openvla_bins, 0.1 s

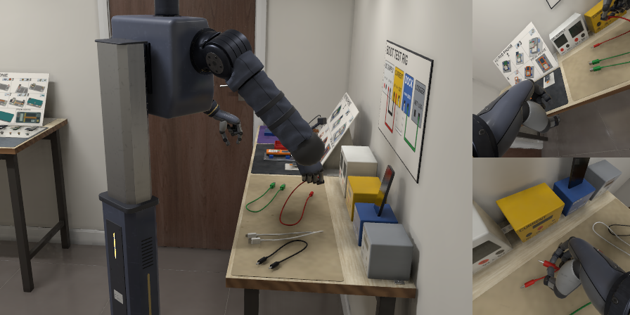R 269 80 1739, 15 70 70, 39 60 -69, 1, tips 18 35 106, 19 56 108, 6 45 63, -10 42 56, -22 41 51. L -13 -63 2010, 13 94 31, -99 16 -6, 13, tips 15 -27 124, 15 -66 125, 6 -43 74, -10 -40 66, -22 -39 60. Base. Camera 685, 1 -95 -30

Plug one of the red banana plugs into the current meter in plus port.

132 132 121 137 149 137 0 128 128 128 128 128 128 128 128 128 128 128 128 128 128 128 128 128 128 128 128 128 34 128 128 128 128 128 128 128 128 128 128 128 128 128 128 128 128 128 128
